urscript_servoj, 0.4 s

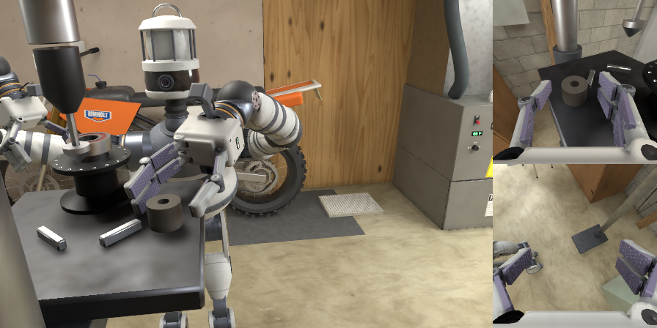R joints 148 72 105 108 127 95 -11, 330 -240 1129, 36 50 -79, 88 -46 11, 120. L joints 131 12 99 44 87 43 9, 708 40 1203, 85 -44 -29, -46 -89 0, 72. Torso joints 402. Camera 1133 99 1410, -93 8 -37, 10 99 -3
servoj([2.5836, 1.2499, 1.8264, 1.8792, 2.2223, 1.6649, -0.1934]) # right
rq_move(0) # right
servoj([2.2870, 0.2152, 1.7271, 0.7595, 1.5118, 0.7549, 0.1582]) # left
rq_move(102) # left
set_torso([0.402])

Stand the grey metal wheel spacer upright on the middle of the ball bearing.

servoj([2.2858, 0.1622, 1.7367, 0.6653, 1.5271, 0.7506, 0.1104]) # left
